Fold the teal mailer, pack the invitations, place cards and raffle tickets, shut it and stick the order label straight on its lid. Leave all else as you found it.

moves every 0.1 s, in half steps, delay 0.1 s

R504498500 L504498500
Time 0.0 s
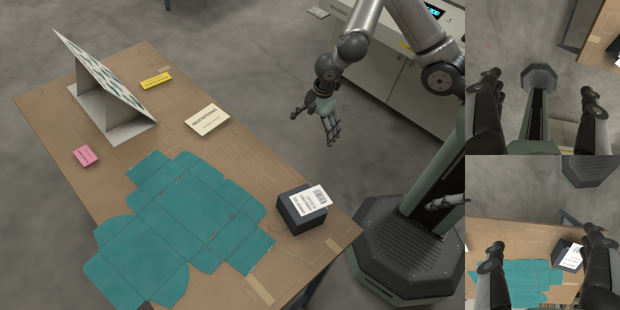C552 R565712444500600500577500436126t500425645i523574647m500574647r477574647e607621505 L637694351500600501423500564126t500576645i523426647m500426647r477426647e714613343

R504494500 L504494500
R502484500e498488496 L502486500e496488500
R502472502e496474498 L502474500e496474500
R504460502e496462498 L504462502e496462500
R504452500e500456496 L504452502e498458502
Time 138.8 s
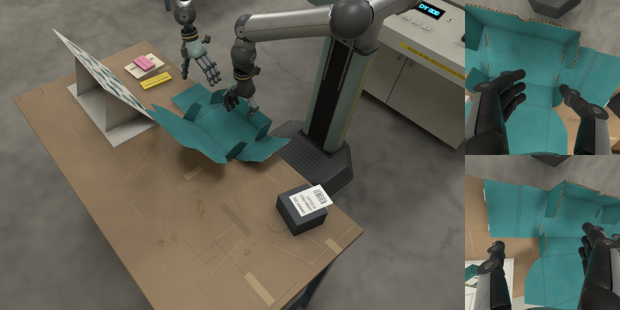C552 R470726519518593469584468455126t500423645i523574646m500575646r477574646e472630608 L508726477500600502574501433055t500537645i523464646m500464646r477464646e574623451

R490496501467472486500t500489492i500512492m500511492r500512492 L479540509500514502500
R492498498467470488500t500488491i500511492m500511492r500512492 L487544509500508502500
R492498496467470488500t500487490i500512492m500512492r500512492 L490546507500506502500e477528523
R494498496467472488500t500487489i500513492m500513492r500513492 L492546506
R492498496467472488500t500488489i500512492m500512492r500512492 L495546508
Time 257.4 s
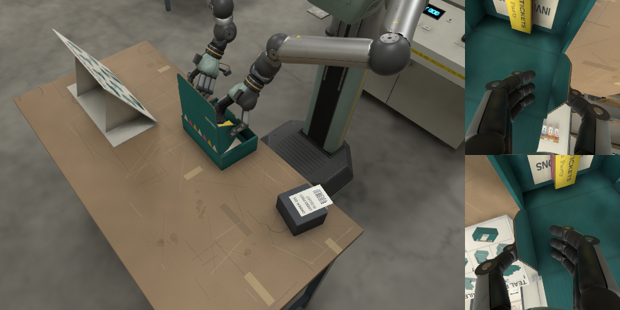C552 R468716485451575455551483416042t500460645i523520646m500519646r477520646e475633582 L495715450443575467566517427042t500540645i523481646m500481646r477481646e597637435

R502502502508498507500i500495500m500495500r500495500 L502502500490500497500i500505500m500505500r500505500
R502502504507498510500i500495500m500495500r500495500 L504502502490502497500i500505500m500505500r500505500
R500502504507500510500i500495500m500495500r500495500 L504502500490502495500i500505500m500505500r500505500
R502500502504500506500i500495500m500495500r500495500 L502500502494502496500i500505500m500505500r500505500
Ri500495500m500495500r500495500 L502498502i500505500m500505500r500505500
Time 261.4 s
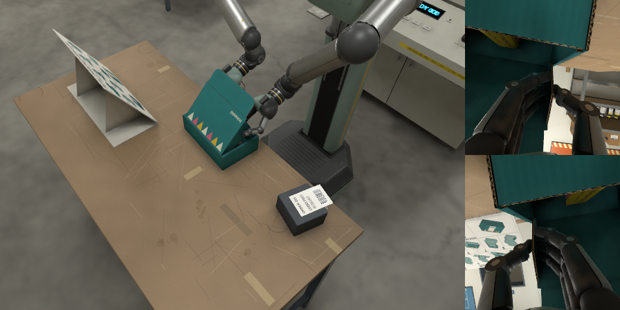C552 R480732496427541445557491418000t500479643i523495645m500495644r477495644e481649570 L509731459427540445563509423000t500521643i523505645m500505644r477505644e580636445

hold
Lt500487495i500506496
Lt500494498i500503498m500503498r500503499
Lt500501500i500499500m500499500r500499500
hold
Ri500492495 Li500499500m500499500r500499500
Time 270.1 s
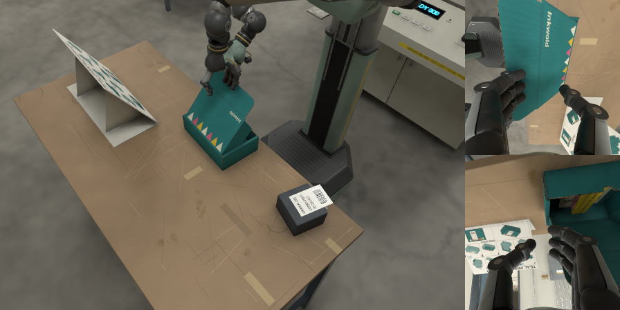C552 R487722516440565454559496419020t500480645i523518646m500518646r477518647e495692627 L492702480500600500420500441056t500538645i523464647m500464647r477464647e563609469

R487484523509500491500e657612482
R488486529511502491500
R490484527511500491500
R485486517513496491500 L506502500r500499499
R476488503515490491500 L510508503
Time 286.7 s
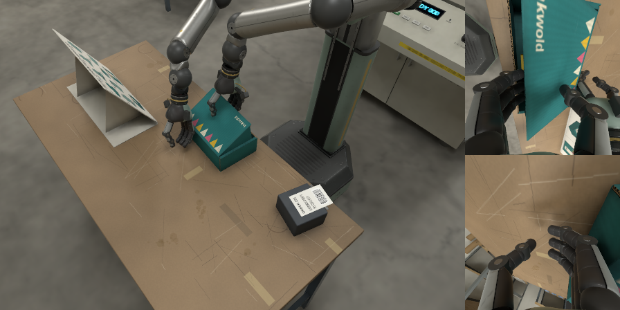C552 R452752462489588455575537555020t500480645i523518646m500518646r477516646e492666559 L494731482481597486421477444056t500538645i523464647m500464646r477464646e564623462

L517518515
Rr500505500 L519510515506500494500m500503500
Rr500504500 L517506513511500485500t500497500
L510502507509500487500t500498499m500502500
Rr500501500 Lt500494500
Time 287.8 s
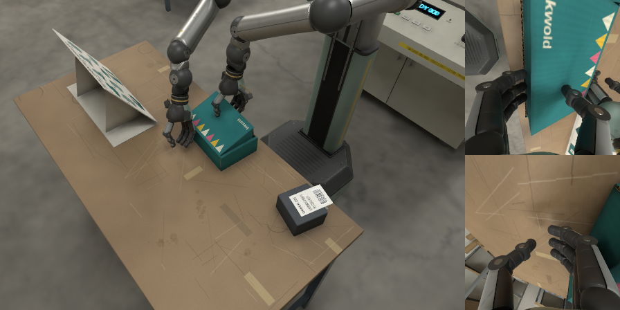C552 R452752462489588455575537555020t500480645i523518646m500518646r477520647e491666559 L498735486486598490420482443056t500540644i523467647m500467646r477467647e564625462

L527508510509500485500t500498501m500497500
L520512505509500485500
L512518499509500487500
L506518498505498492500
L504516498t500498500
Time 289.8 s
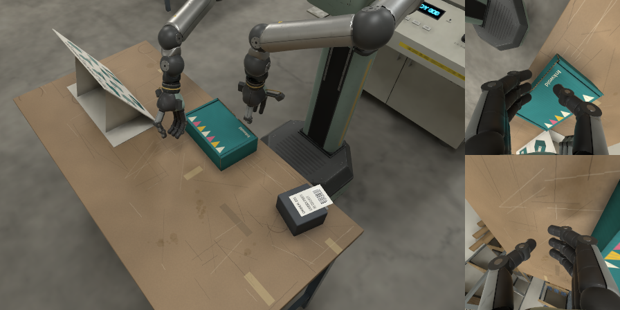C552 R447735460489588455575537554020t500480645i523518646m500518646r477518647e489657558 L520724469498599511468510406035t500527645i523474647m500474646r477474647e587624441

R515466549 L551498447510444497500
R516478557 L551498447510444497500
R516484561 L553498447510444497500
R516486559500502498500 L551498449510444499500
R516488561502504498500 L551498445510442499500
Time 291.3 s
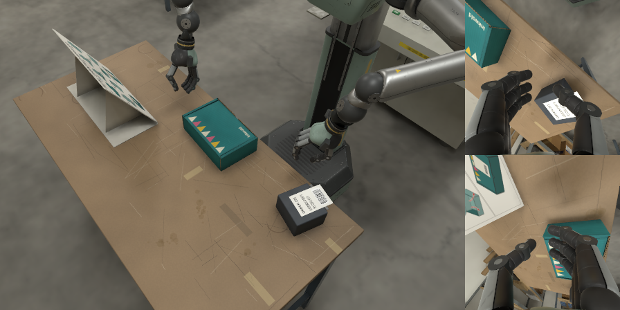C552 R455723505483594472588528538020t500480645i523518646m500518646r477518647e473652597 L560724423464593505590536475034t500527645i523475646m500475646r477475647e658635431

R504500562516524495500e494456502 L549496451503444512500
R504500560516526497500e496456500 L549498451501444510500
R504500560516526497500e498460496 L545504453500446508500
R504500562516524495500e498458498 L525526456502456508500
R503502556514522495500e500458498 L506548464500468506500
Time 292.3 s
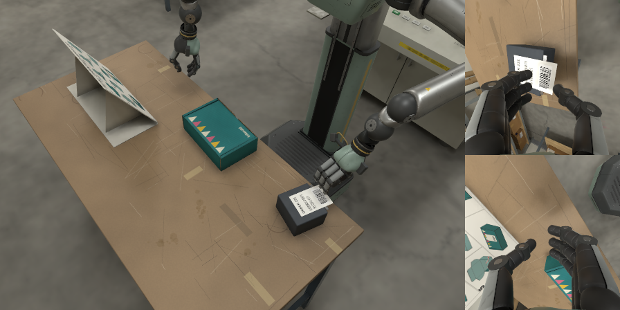C552 R457724529483598499598517509020t500480645i523518646m500518646r477518647e472634599 L574731403457588481580547537034t500527645i523475646m500475646r477475647e673639437

hold
R498500502
R498500504 L498498504
hold
L500496504
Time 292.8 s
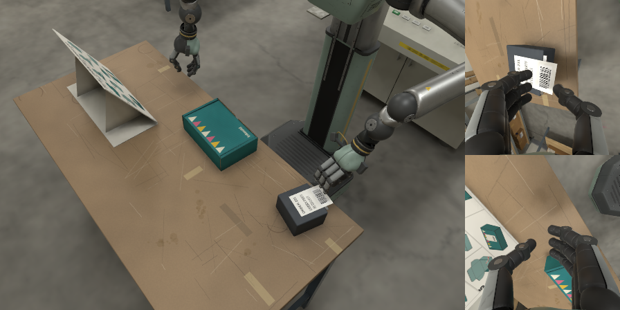C552 R456724529483598499598517509020t500480645i523518646m500518646r477518647e472635599 L574731403457588481580547536034t500527645i523475646m500475646r477475647e673639437

hold
hold
L502522500
L502544498
L502544500
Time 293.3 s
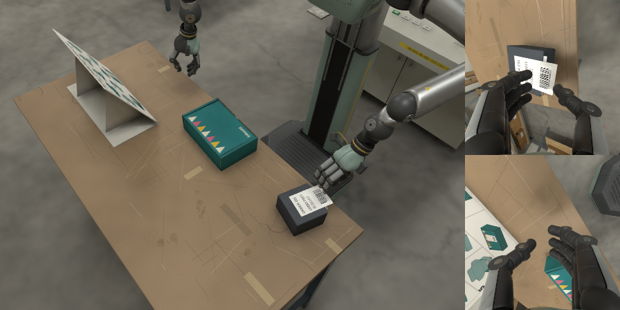C552 R456724529483598499598517509020t500480645i523518646m500518646r477518647e472635600 L574732403457588481580547536034t500527645i523475646m500475646r477475647e672639437

L498530502
L492518498
L482508495
L475502491
L475498491
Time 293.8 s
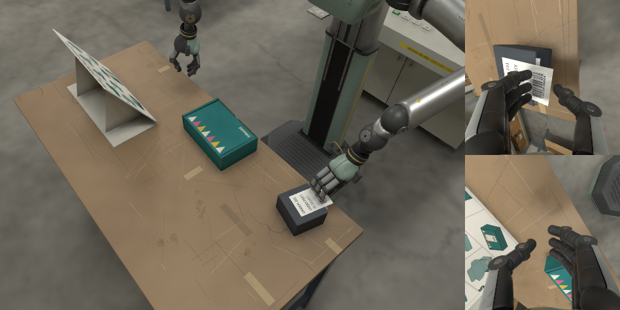C552 R457724529483598499598517509020t500480645i523518646m500518646r477518647e472635600 L572741402457588481580547536034t500527645i523475646m500475646r477475647e668641435

L486498495
hold
hold
hold
hold
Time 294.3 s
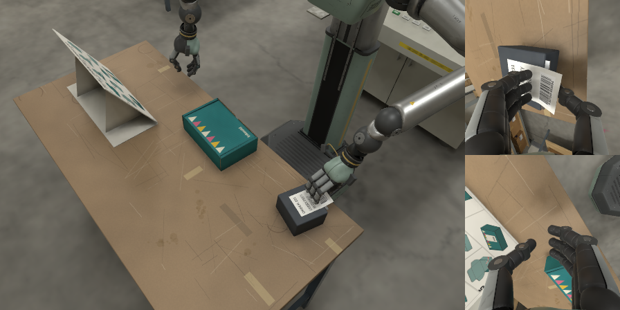C552 R456724529483598499598517509020t500480645i523518646m500518646r477518647e472635600 L569741400457588481580547536034t500527645i523475646m500475646r477475647e664641433

hold
L500494502t500496500i500503500m500503500r500503500
L502492504t500495500i500505500m500504500r500505500
L502490504t500495500m500504500r500505500
L502490504t500495500i500505500m500504500r500505500
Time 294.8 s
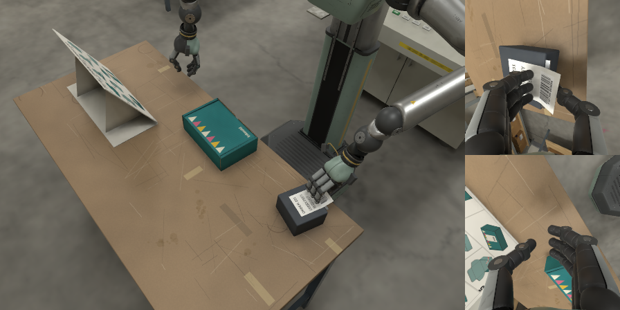C552 R456724529483598499598517509020t500480645i523518646m500518646r477518647e472635600 L569740400457588481580547536030t500524645i523477646m500477646r477477647e665641433

L502492504t500495500i500505500m500504500r500505500
L502492504t500495500i500505500m500504500r500505500
L502492504t500495500i500505500m500504500r500505500
L504492504t500495500i500505500m500504500r500505500
L504492502t500495500i500505500m500504500r500505500
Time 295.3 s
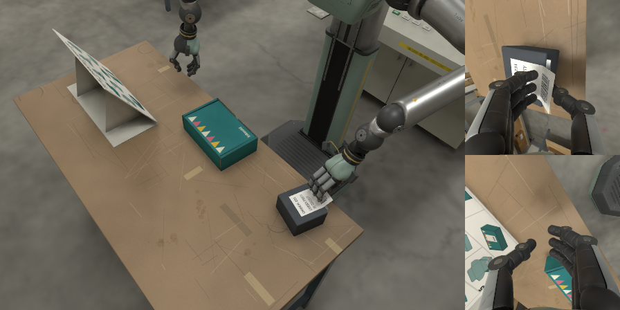C552 R456724529483598499598517509020t500480645i523518646m500518646r477518647e472635600 L569738401457588481580547536016t500517645i523485647m500483646r477485647e666641434

L502492502t500495500i500505500m500504500r500505500
L502496504t500495500i500505500m500504500r500505500
Lt500495500i500505500m500504500r500505500
L502500504t500495500i500505500m500504500r500505500
L502500504t500495500i500505500m500504500r500504500
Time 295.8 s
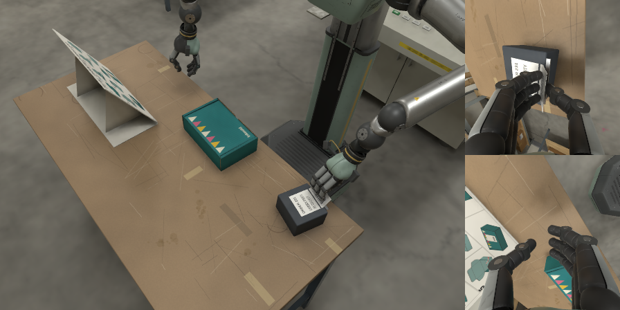C552 R456724529483598499598517509020t500480645i523518646m500518646r477518647e472635600 L570738401457588481580547536003t500510645i523492647m500489646r477492647e667640434

Li500501500m500504501r500501500
Lt500500499m500504500
Lt500498499i500502499m500500499r500502499
Lt500493497i500505498m500501499r500505498
Lt500488495i500507497m500503498r500507497
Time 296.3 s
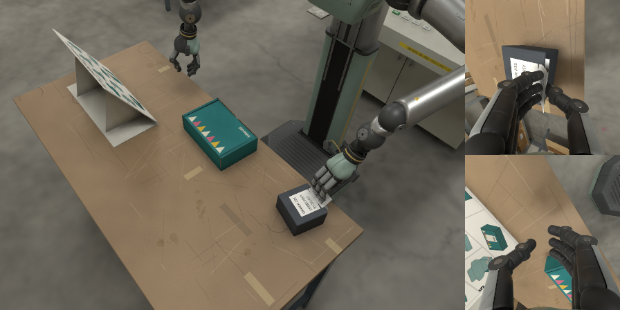C552 R456724529483598499598517509020t500480645i523518646m500518646r477518647e472635600 L570738401457588481580547536000t500509645i523493647m500492646r477493647e667640434

Lt500486494i500508497m500506498r500509497
L500496502t500487494i500509497
L498482500m500506497r500509496
L492468498i500507497
L488458497500500498500t500490495i500503498m500507497
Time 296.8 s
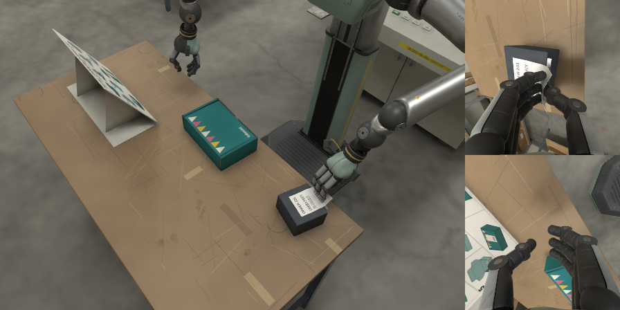C552 R456724529483598499598517509020t500480645i523518646m500518646r477518647e472635600 L570735401457588481580547536000t500504644i523499645m500492646r477496646e667640434

L484452495t500492496i500501499m500509496r500504498
L480450493502500494500m500512495r500499501
L475448491504500492500e461480482
L471444490503500490500e451476485
Re500500498 L471440488503500490500e447474483
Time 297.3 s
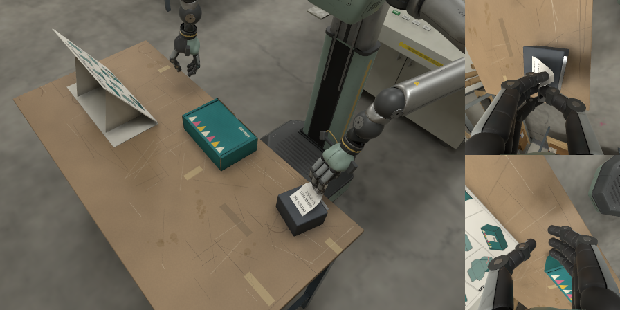C552 R456724529483598499598517509020t500480645i523518646m500518646r477518647e472635600 L564723398461590482582543537000t500503643i523501644m500490647r477500645e663637432

L469438488505500488500
L467438488505500488500
L480460493
Li500501500m500513494
L502496502
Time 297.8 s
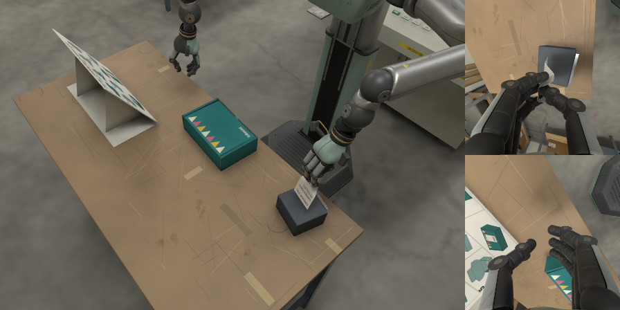C552 R456724529483598499598517509020t500480645i523518646m500518646r477518647e472634599 L558710395469594486586534538000t500503643i523501644m500490647r477499645e650631429

hold
hold
hold
Lm500514494r500499501
L500500502
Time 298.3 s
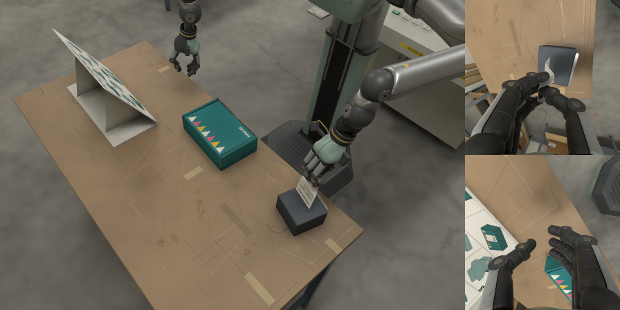C552 R456724529483598499598517509020t500480645i523518646m500518646r477518647e472634600 L558710395469594486586535538000t500503643i523502644m500490647r477499645e650631429

hold
hold
hold
L470498536498498502500t500493497m500515493
L438498568498496504500
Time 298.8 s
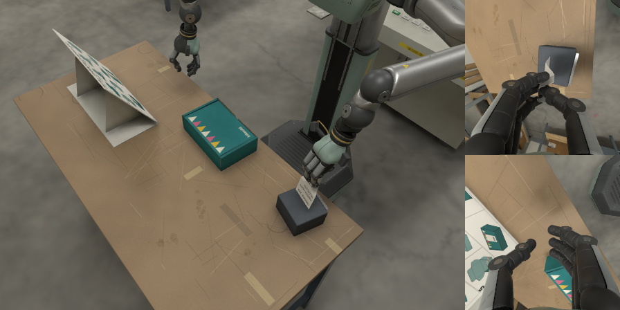C552 R456724529483598499598517509020t500480645i523518646m500518646r477518647e472634600 L557710396468594486585535539000t500503643i523502644m500490647r477499646e650631429

L423496581496494504500e437494492
L423496579496494504500e434488494
L425496577498494504500
L427496579498494504500
L429496579496494506500
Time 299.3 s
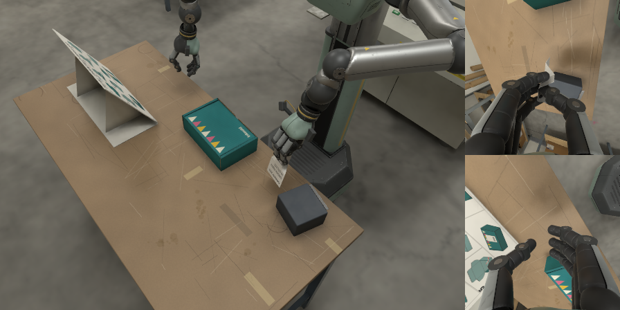C552 R456724529483598499598517509020t500480645i523518646m500518646r477518647e472635600 L536710417466592482582539543000t500503644i523502644m500491647r477499646e635629427

L429498577496494506500
L429498577498496504500e411496512
L427498577498496504500i500501500m500516493e407492518
L425496577496494506500e403494524
L429496577496494506500
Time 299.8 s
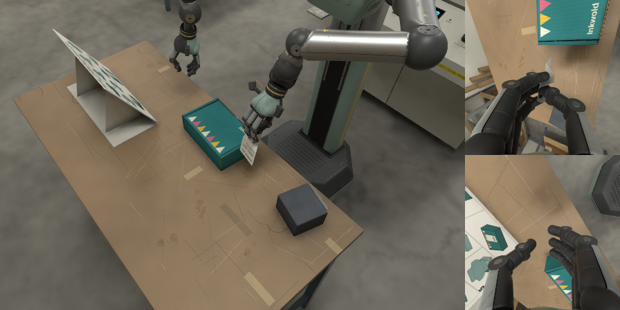C552 R456724529483598499598517509020t500480645i523518646m500518646r477518647e472635600 L515710438463590478578543546000t500503644i523502644m500491647r477499646e613628430

L429496577498494506500
L429498577498494504500
L428496575496494504500e403500552
L427498577496496506500e405498558
L427496579496496506500
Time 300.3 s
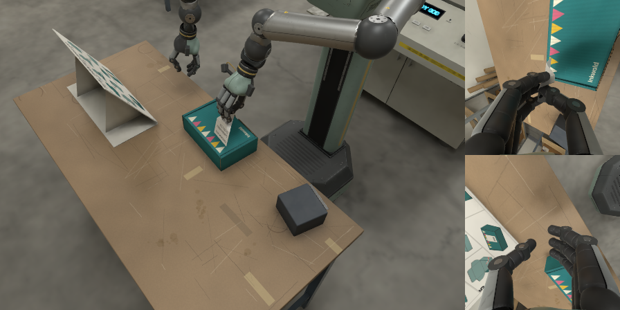C552 R456724529483598499598517509020t500480645i523518646m500518646r477518647e472635600 L495709458461588473573548549000t500504644i523502644m500491647r477499646e587628440

L432496572496494506500
L461498544
L489498515
Lt500493497m500516492r500498501
hold
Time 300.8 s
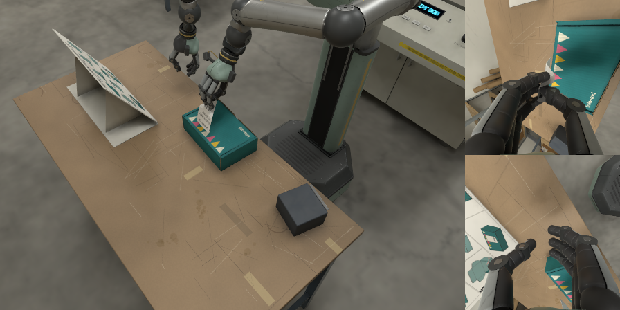C552 R456724530483598499598517509020t500480645i523518646m500518646r477518647e472635600 L483709471459586470570550550000t500504644i523502644m500491647r477499646e572629452

hold
hold
hold
L504498500
hold
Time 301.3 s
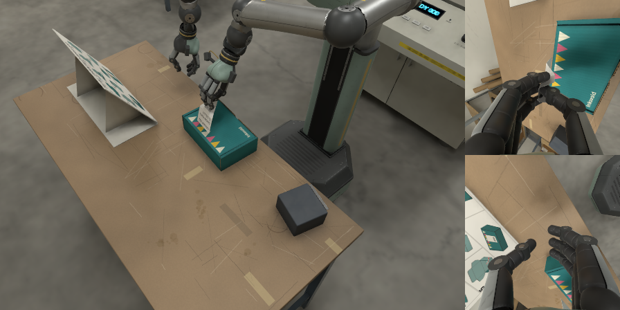C552 R456724529483598499598517509020t500480645i523518646m500518646r477518647e472635600 L483709470459586470570551550000t500504644i523502644m500491647r477498646e572629452

hold
hold
hold
L504524502
L506548504
L512548505
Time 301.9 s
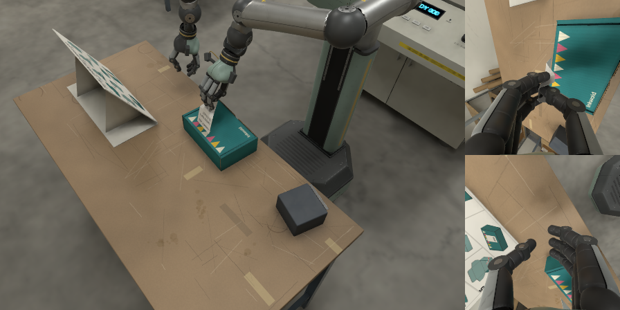C552 R456724529483598499598517509020t500480645i523518646m500518646r477518647e472635600 L483711470459586470570551550000t500504644i523502644m500491647r477498646e572630452

L517534509e498514500
L523530515
L527530518
L529532518
L527530516
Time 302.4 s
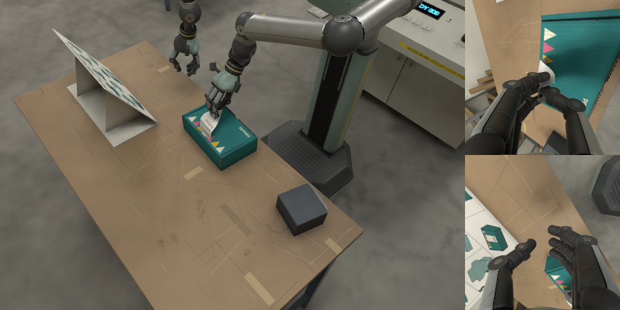C552 R456724529483598499598517509020t500480645i523518646m500518646r477518647e472635600 L488722473459586470570551550000t500504644i523502644m500491647r477498646e572636451

L527530516
L525530516m500515493
L521528515
L519526513
L517526511
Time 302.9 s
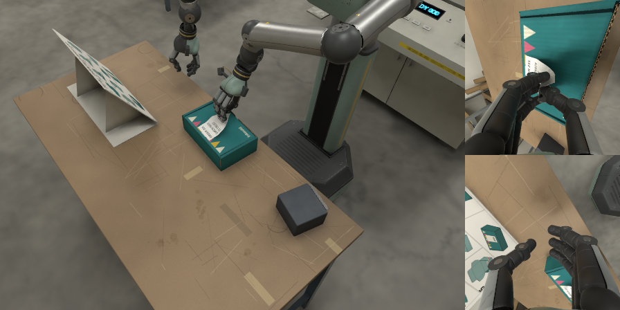C552 R456724529483598499598517509020t500480645i523518646m500518646r477518647e472635600 L494731477459586470570551550000t500504644i523502644m500491646r477498646e573641451

L514522507
L510512503
hold
hold
Lt500496499m500508497
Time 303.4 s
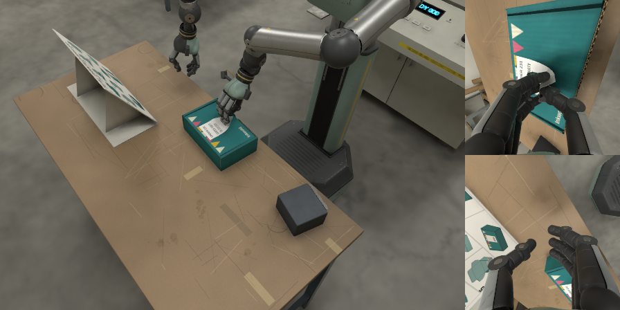C552 R456724529483598499598517509020t500480645i523518646m500518646r477518647e472635600 L496735479459586470570551550000t500504644i523502644m500491646r477498646e573645451

Lt500501500m500501500r500501500
Li500499500m500499500r500499500
hold
Lt500502500i500498500m500500499r500498500
Lt500503500i500498500m500499499r500498500
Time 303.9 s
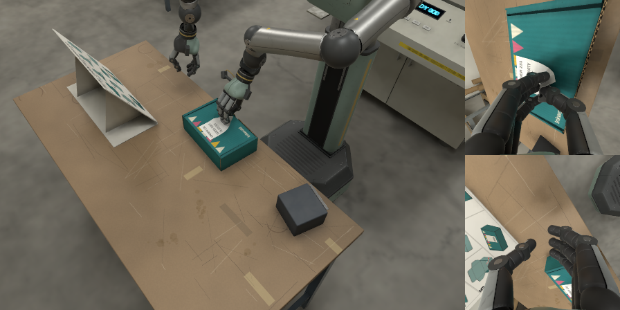C552 R456724529483598499598517509020t500480645i523518646m500518646r477518647e472635600 L496735479459586470570551550000t500504644i523502644m500489647r477498646e573645451

Lt500507500i500494500m500496499r500493500
Lt500513501i500488502m500491500r500489500
Lt500519501i500484502m500489500r500483500
Lt500523501i500484502m500489500
L504500502t500523501i500489501m500494500
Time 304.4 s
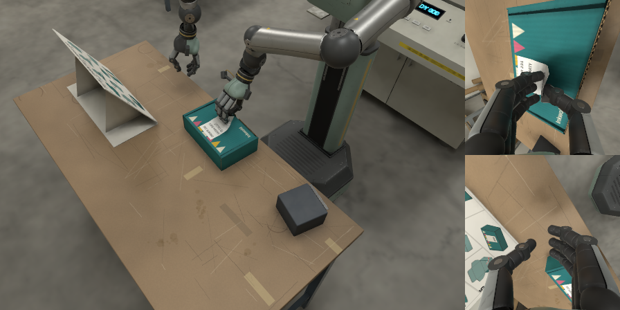C552 R456724529483598499598517509020t500480645i523518646m500518646r477518647e472635600 L496735479459586470570551550011t500510643i523491645m500481646r477487646e573644451

Lt500509501i500493501m500498500r500497500
L500498498506500494500t500499501m500501501
L496500496513500481500t500494500m500502500e490488507
L494500492518500473500t500495500m500503500
L492500493520500471500t500497500
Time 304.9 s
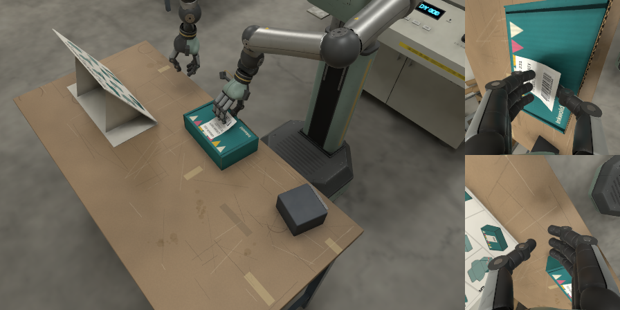C552 R456724529483598499598517509020t500480645i523518646m500518646r477518647e472635600 L496736479465590474573544552031t500526645i523479646m500477647r477479646e572644451

L494504494520500473500
L494504494520500473500
L494504492520500471500
L496506492520500471500e455500555
L496508494518498473500e450496567
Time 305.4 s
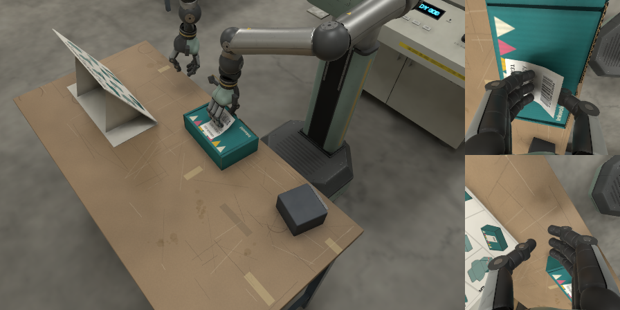C552 R456724529483598499598517509020t500480645i523518646m500518646r477518647e472635600 L494737478488599491581515557026t500523645i523479647m500479646r477479646e566643458

L496508494516498475500e445500584
L496504496515500479500e448512595
L498498498509500489500
hold
hold
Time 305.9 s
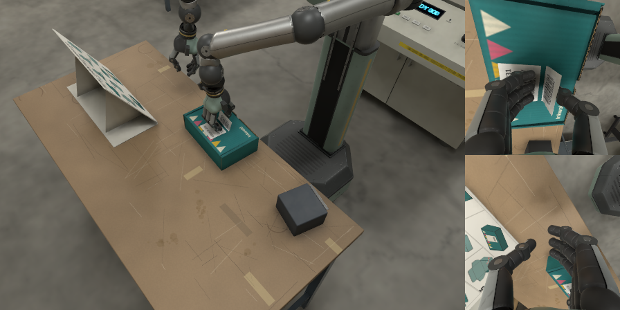C552 R456724529483598499598517509020t500480645i523518646m500518646r477518647e472635600 L492739477511599508581486558026t500523645i523479646m500479646r477479646e554644476

hold
hold
hold
L508500500
L510500499
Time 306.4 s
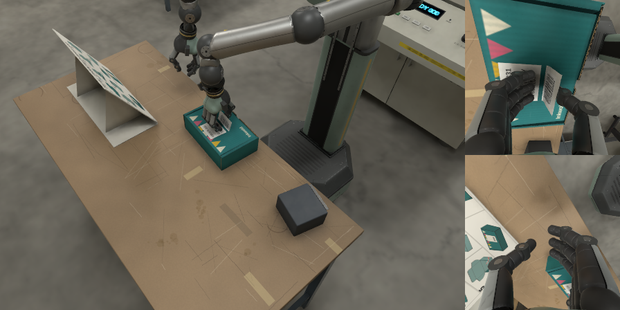C552 R456724529483598499598517509020t500480645i523518646m500518646r477518647e472635600 L492739477511599508580487558026t500523645i523479646m500479646r477479646e554644476

hold
hold
hold
L506500502t500501500i500498500m500499500r500499500
L508502504t500504500i500493500m500495500r500496500
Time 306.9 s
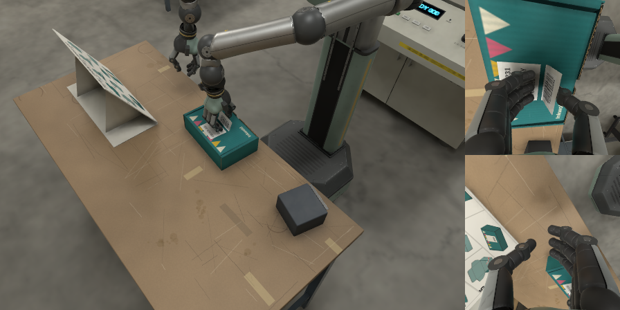C552 R456724529483598499598517509020t500480645i523518646m500518646r477518647e472635600 L492739476511599508580487558026t500523645i523480646m500479646r477479646e555644475

L510502503t500508500i500489500m500491500r500492500
L510504503t500510500i500484500m500487500r500489500e498496502
L510506503t500510500i500482501m500485501r500487501e496496502
L510506503i500483501m500485501r500487501e498502502
L508506502i500485501m500487501r500489501e498504502
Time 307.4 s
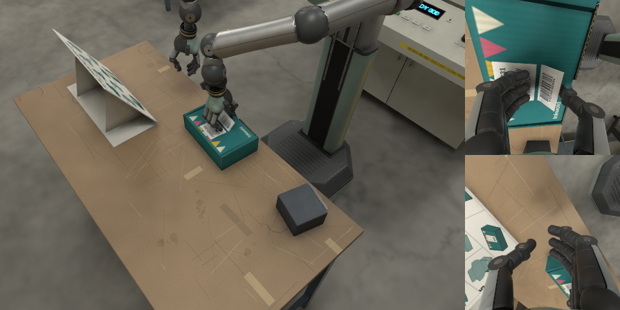C552 R456724529483598499598517509020t500480645i523518646m500518646r477518647e472635600 L494739477511599508581487558043t500532645i523470645m500471645r477471646e556642474

L506506502m500489501r500491501
L508506502i500490502r500492501
L508506502
L512508503t500497500i500498502m500499501r500499501
L519510509t500494499i500503501m500504500r500504500
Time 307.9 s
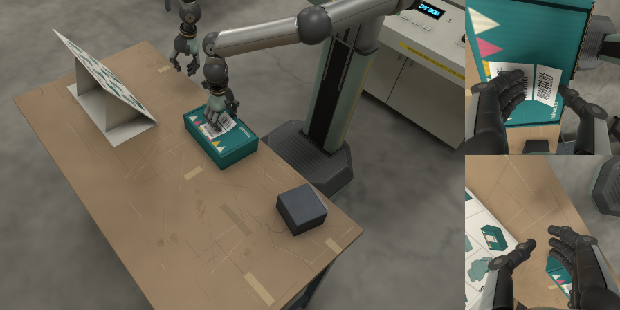C552 R456724529483598499598517509020t500480645i523518646m500518646r477518647e472635599 L495739478510599507581488558056t500536645i523461646m500462646r477463646e557641471

L529510516t500490498i500506500m500507500r500507499
L535510522500500498500t500490498i500508500m500508500r500508499
L537510522t500505501i500507501m500501500r500500501
L537510522500502498500i500505501
L535508522i500504501r500497500
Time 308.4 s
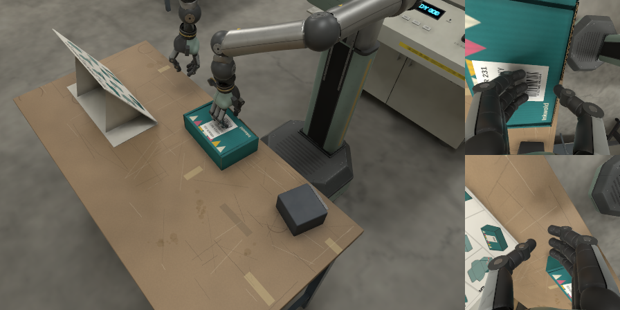C552 R456724529483598499598517509020t500480645i523518646m500518646r477518647e472635600 L500739482508599506581490558044t500530644i523465646m500467646r477468646e561641464

L535510522500500498500
L531510520r500501500
L523508513i500502501r500501500
hold
hold
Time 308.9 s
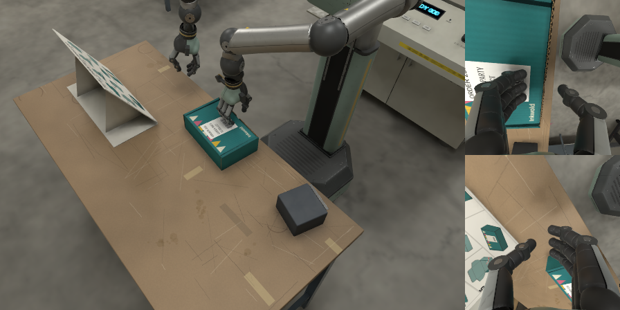C552 R456724529483598499598517509020t500480645i523518646m500518646r477518647e472635600 L506739486507600505581491558052t500535645i523466646m500466646r477465646e565641459

Li500502501
L506508500
L495508490
L481508481500502498500
L470506474i500498501m500499501
L468504472i500494501r500497501
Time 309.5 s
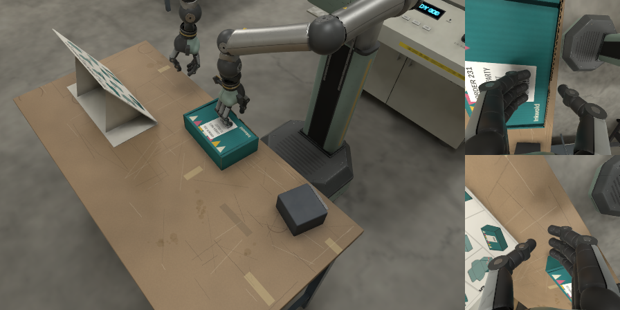C552 R456724529483598499598517509020t500480645i523518646m500518646r477518647e472635600 L503740484507600506581491558049t500535645i523473646m500469646r477469646e564641460

L466504472i500492501m500496501
L468504472i500491501r500496501
L470504474498500500500i500491501m500494501
L468504474i500490502m500493502r500495502
L468504474i500490502r500495502
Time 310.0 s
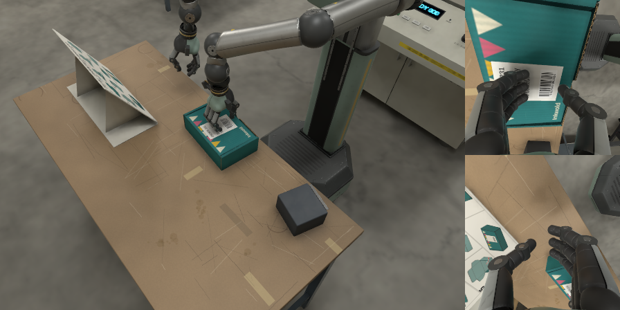C552 R456724529483598499598517509020t500480645i523518646m500518646r477518647e472635600 L493739477507600505581491558049t500535645i523470646m500469646r477468646e558642469

L472504474m500494502
L483506483i500491501m500494501r500495501e479512551
Li500491501e490506527
L504506498500500500500
Lm500494501r500495500
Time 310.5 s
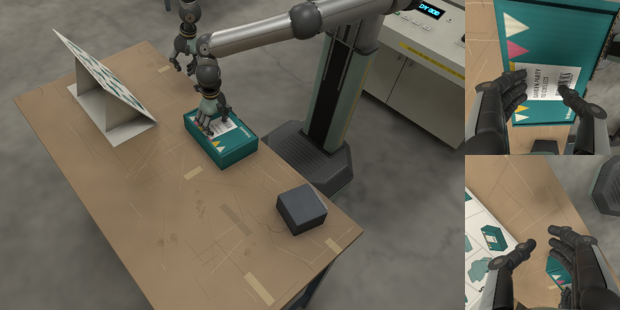C552 R456724530483598499598517509020t500480645i523518646m500518646r477518647e472635600 L487739473507600505581492558051t500535645i523466647m500467647r477467647e553643479

hold
L508504500
L508490500m500495500
L510470501498500500500
L519450509494500504500i500501500m500501500r500502500
